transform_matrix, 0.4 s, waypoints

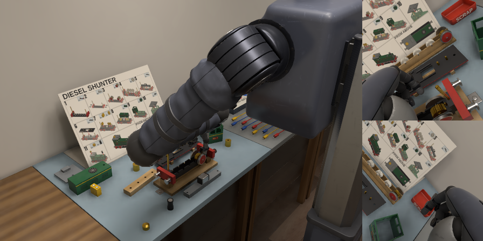R 461 -287 239, -1 2 -100, 96 29 0, 35, tips 15 13 125, 15 81 126, 6 44 74, -10 40 66, -22 39 59. L 397 -64 91, 0 -10 -99, -100 4 -1, 34, tips 15 -13 125, 15 -80 125, 6 -44 74, -10 -40 66, -22 -39 57. Base. Camera -257 766 774, 58 -66 -48, -75 -66 0
right matrix: -0.291 0.957 -0.008 0.461 0.956 0.291 0.017 -0.287 0.019 -0.002 -1.000 0.239; gripper: 0.035; thumb: 0.015 0.013 0.125; index: 0.015 0.081 0.126; middle: 0.006 0.044 0.074; ring: -0.010 0.040 0.066; little: -0.022 0.039 0.059
left matrix: -0.037 -0.999 0.005 0.397 -0.994 0.036 -0.101 -0.064 0.101 -0.008 -0.995 0.091; gripper: 0.034; thumb: 0.015 -0.013 0.125; index: 0.015 -0.080 0.125; middle: 0.006 -0.044 0.074; ring: -0.010 -0.040 0.066; little: -0.022 -0.039 0.057
base: 0.000 0.000 0.000

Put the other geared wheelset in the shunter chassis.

right matrix: -0.078 0.997 -0.003 0.558 0.994 0.078 0.080 -0.223 0.080 0.003 -0.997 0.147; gripper: 0.037; thumb: 0.015 0.011 0.124; index: 0.015 0.083 0.126; middle: 0.006 0.043 0.074; little: -0.021 0.039 0.059
left matrix: -0.115 -0.993 -0.019 0.403 -0.991 0.116 -0.061 0.049 0.063 0.012 -0.998 0.166; gripper: 0.035; thumb: 0.016 -0.012 0.124; ring: -0.010 -0.040 0.065; little: -0.022 -0.039 0.059
